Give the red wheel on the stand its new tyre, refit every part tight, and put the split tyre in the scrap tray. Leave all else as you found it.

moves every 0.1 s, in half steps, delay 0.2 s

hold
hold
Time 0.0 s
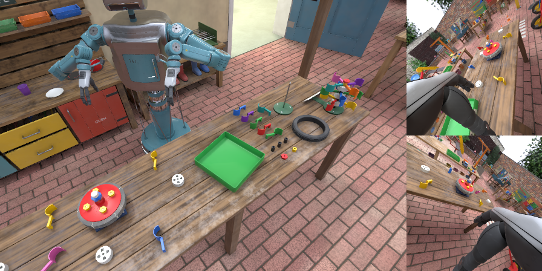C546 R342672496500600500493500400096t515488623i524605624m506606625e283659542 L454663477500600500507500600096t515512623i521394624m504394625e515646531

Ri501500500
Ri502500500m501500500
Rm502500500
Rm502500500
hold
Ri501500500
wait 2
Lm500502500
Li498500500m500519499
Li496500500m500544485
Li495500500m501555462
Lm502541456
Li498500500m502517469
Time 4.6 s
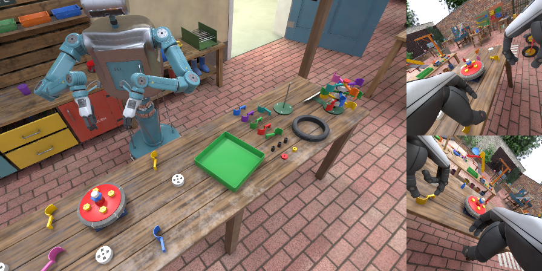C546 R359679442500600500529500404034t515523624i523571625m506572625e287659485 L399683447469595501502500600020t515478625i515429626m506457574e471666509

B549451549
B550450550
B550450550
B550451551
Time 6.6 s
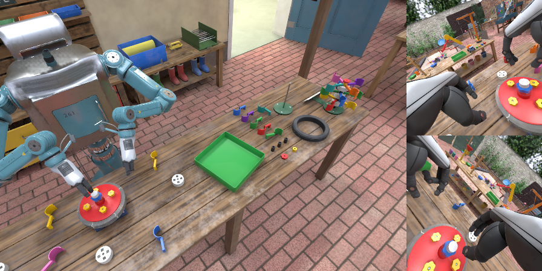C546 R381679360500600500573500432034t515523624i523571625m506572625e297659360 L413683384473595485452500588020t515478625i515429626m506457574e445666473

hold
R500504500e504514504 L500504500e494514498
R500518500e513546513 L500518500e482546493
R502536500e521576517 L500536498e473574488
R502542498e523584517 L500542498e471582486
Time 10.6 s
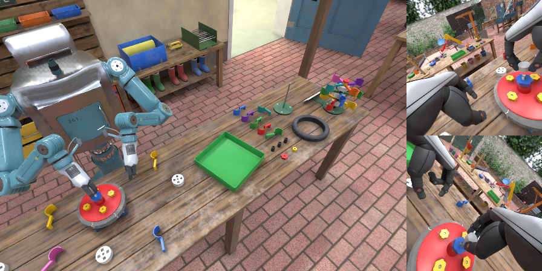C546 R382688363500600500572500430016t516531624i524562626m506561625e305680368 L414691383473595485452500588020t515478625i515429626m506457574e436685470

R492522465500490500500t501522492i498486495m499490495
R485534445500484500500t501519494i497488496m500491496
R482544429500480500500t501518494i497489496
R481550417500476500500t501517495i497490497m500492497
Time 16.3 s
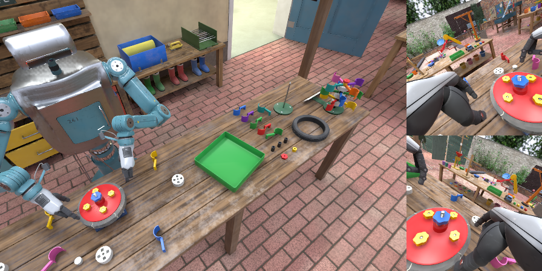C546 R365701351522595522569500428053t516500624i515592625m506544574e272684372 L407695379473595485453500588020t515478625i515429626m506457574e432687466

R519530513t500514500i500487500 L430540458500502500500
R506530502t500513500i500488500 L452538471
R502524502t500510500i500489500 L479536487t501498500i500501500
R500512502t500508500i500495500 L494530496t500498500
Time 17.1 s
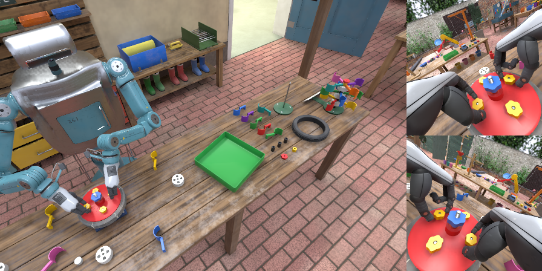C546 R371708355523595522569500428020t515522624i515571625m506544574e275688375 L393708371473595486454500589018t515476625i516430626m506457574e422691461

Rt500501500i500498500m501500500 L500500500
Ri500502500m500500501
hold
R500500500
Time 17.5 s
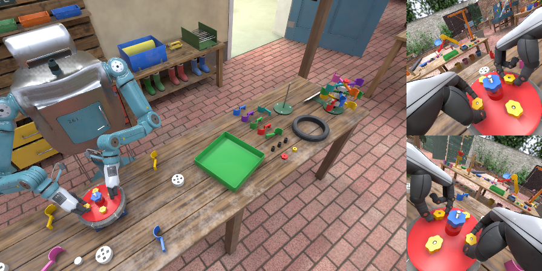C546 R371708355523595522569500428017t515524624i516568625m506544574e275688375 L393708370473595486454500589018t515476625i516430626m506457574e422691461

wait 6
R493500512 L497500512
R488500525 L496498528
R489500543 L503500546
R501500550i500495500 L513500547i500505499
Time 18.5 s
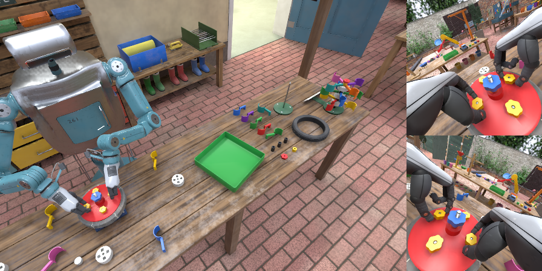C546 R370708356523595522569500428019t515524624i515571625m506544574e274689375 L392708372473595486454500589019t515476625i515428626m506457574e422692463

R529502510i500489499 L528500500i500511499
R551500455i500490499 L536500442i501510499
R526500437t500501500i500497499 L508500432i500503500
R485500451i500501500 L473500456i500499500
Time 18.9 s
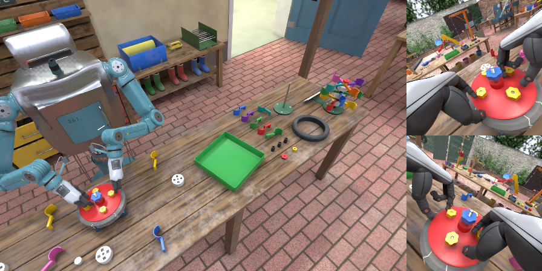C546 R373708360523595521569500428018t515524624i515569625m506544574e280690375 L397708375473595486454500589017t515476625i515431625m506457574e424691464

R473498450498502500500 L460498462
R477498443t495504499 L463500454t508496500
R461500480t493510498 L460502496498500500500t512489500e486504493
R446500535t495518498 L463502552t509483499e502522532
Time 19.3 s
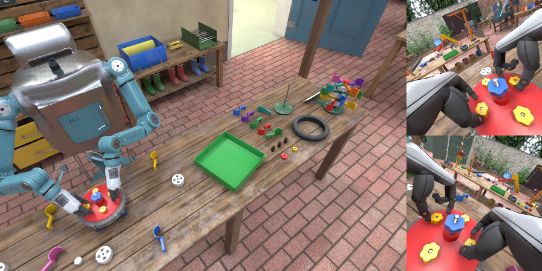C546 R373708351522595522569501428029t520512626i515569625m506544574e278687373 L393708366473595487454499589030t507489625i515431625m506457574e419689456

R476498563t499507499 L492500568t502493499
R517496553t501501500 L527498546t499499500
R529502550t501498501 L540502538t497502500
R522502559 L541502547
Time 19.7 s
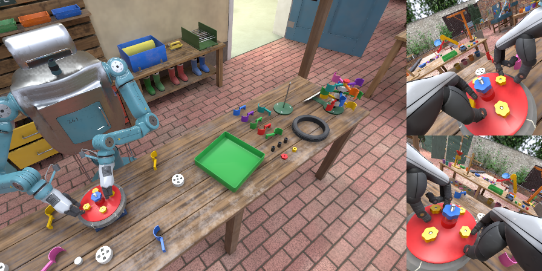C546 R366708355523595520568499427016t514527624i514572626m506544574e272688376 L388708373473595485454501589016t518473624i516428626m506457574e421692462

R535502518i502489499 L538502504i499512499
R551502457i501487499 L535500444i500511498
R526502435i500496500 L508502430i500503499
R485500451i500501500 L473500456i500499500
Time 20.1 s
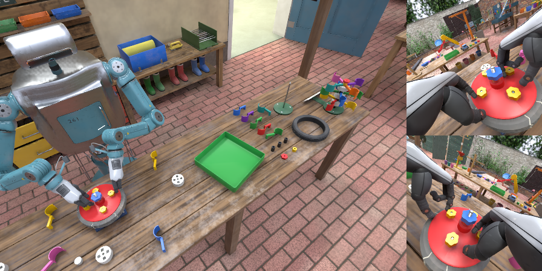C546 R373708360523595521569500427017t515524625i515570625m506544574e280690375 L397708375473595485454500589017t515475624i515431626m506457574e425691464

R473496450 L458496461
R477498443t495504499 L461500454
R461500482t494511498 L460502496t511489500
R448500537t495517497 L465502552t508483499e502524532
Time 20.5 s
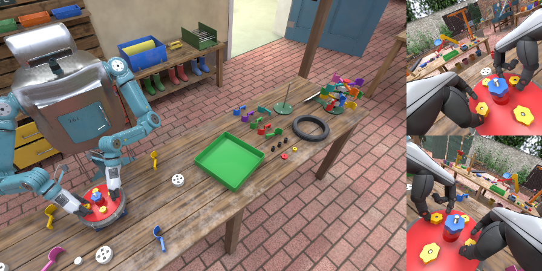C546 R373708351522595522569501428029t520512626i516569625m506544574e278687373 L393708366473595487454499589029t507488624i515431625m506457574e419689456

R476498563t499506499 L492498568t503493499
R515496551t501500500 L527498546t499499500
R527502550 L540502538t498502500
R522502559i501494500 L541504547
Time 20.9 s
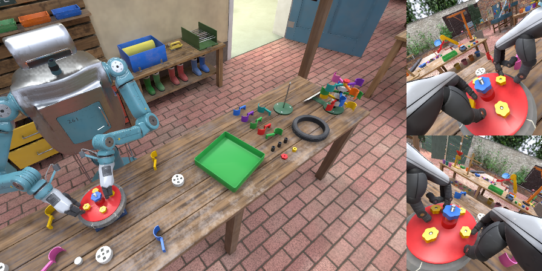C546 R367708356523595520568499427018t514526624i514575626m506544574e272688376 L389707373472595485455501589017t517473624i516426626m506457574e421692462

R537502520i502488499 L538502504t499502500i499512499
R553502459i501486499 L535500444i500511498
R526502435i500496499 L508500430i500503500
R485500449i500501500 L473500456i500499500
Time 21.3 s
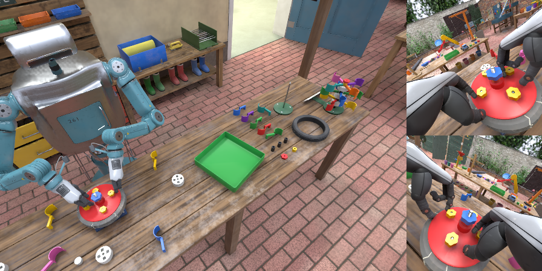C546 R374708361523595521569500427016t515525624i515569625m506544574e280690376 L397708375473595485454500589017t516475624i515431625m506457574e425691464

R471496450t499500500 L460496462
R477498443t494503500 L463500454t507496500
R463498482t493510499 L460502496t510489500e486502493
R448500537t495517498 L463502552t507483499
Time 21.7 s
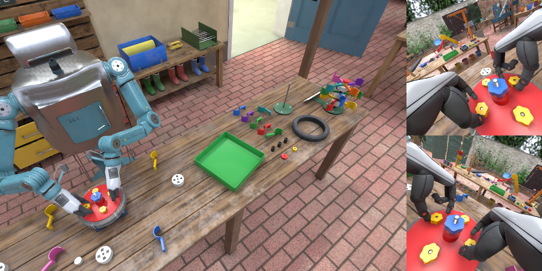C546 R373708351522595522569501428029t520512625i516568625m506544574e278687373 L393708366473595487454499589030t508489624i515431625m506457574e419689456

R474498563t499507499 L492500568t502493499
R515498551t501501500 L527498546t499499500
R529502550t502498500i500499500 L542502539t498502500
R524502560 L541502549
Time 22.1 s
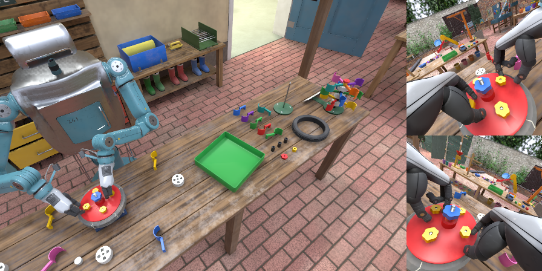C546 R366708355523595520568499427017t514526624i514572626m506544574e272688376 L388707373473595485454501589016t517473624i516428626m506457574e421692462

R537500520i502489499 L538502506i500511499
R551502459i501487498 L536500442i501511499
R526502435i500496499 L508502428i500503500
R485500451i500501500e483480483 L473500456i500499500
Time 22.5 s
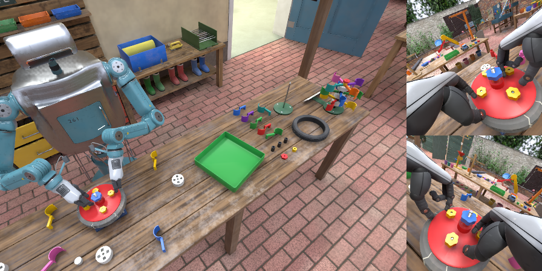C546 R373707361523595521569500427017t515525624i515570625m506544574e280690376 L397707375473595485454500589017t515475624i515431625m506457574e425691464

R473496450 L460496462
R477498443t494503500 L461500454t507497501
R463500482t493510499 L460502496t511489500e486504493
R448500537t495517499 L463502552t509483499e502524530
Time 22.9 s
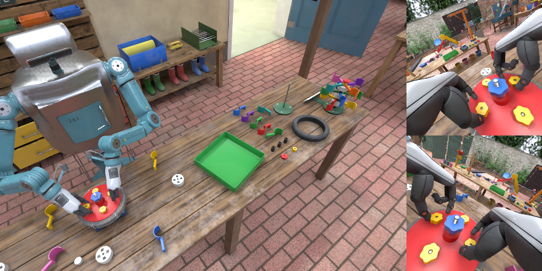C546 R373708351522595522569501428029t520512625i516569625m506544574e278687373 L393707366473595487454499589030t507489624i515431625m506457574e419688456

R476498563t499507499 L492500568t503493499
R515498551t501501500 L527498546t499500500
R527502550t502498500 L542502539
R522502559i501494500 L541502547t498502500i499506499
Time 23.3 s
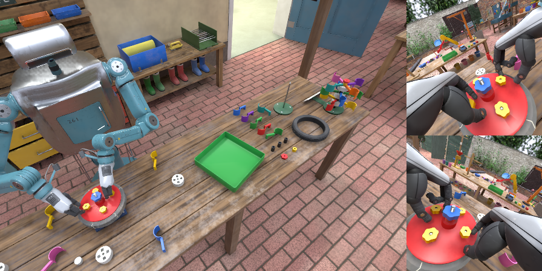C546 R366707355523595520568499427017t514527624i514573625m506544574e272688375 L388707373473595485454501589016t518473624i516428626m506457574e421692462

R537502520i502488499 L536502504i499512499
R553502459i501486499 L535500444t499501500i500511499
R526502435i501496500 L508502430i500502500
R485500451i500501500 L473500456i500499500
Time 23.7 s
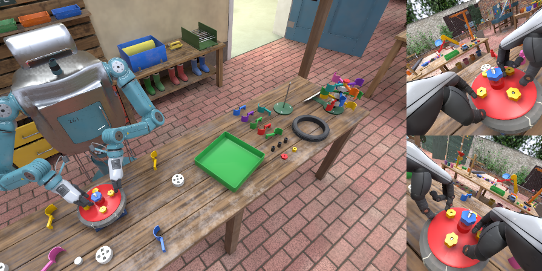C546 R373707360523595521569500427017t515525624i515569625m506544574e280690375 L397707375473595485454500589017t516475624i515431625m506457574e425691464

R473496452 L458496461i500498500
R477498443t494504499 L461500454t507496500
R463500480t493510499 L462502496t511489500e486502495
R448500539t495516498 L465504556t505487499e504522534
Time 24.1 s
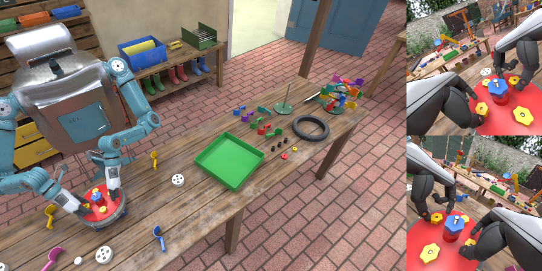C546 R373708351522595522569501428029t520512625i516568625m506544574e278687373 L393707365472595487454499589029t509488625i515431625m506457574e419688455

R474496565t499505499 L492498570t501496500
R515498551t501500500 L527498546t499500500
R529504550i500499500 L542502539t498502500
R523504557i501494500 L541504547
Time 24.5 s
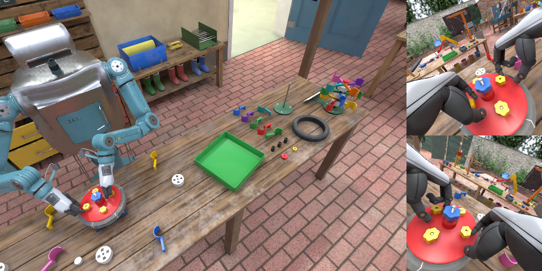C546 R366707355523595520568499427016t513527624i514572625m506544574e272688376 L388707373473595485454501589016t517474624i516429626m506457574e422692462

R533502516i501488499 L532500504i500511499
R549500455i501490499 L534500440
R528502436i500498499 L510502428i500502500
R487500451i500501500 L473500456i500499500
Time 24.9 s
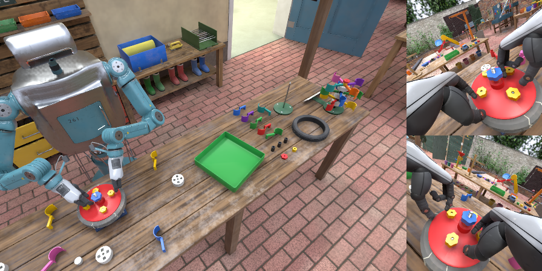C546 R373707360523595521569500427016t515525624i515569625m506544574e280690375 L396707375473595485454500589017t516475624i515431625m506457574e425691464

R471496450 L458496463
R477500443 L463500454t506496500
R465502484t496510499 L468504496t506490500
R449502547t500509499 L466502558t502491499e502524532
